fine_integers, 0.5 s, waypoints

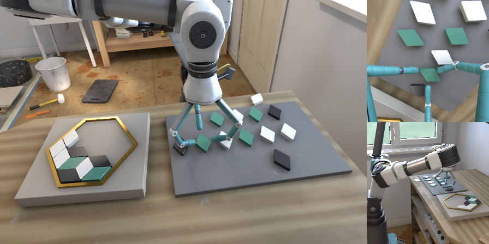R 535 -33 8, 0 0 -100, 100 10 0, 49, tips 0 -31 168, 26 15 168, -27 16 169. Base. Camera 994 -83 458, -77 1 -63, 5 100 -5
53520,-3281,768,-21090,-23277,-3,4862,0,-3089,16806,2612,1502,16848,-2681,1578,16889,0,0,0

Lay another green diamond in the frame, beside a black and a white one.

53566,-3289,-346,-20978,-23358,-3,4746,0,-2943,16805,2521,1461,16803,-2568,1475,16834,-6,-3,-1
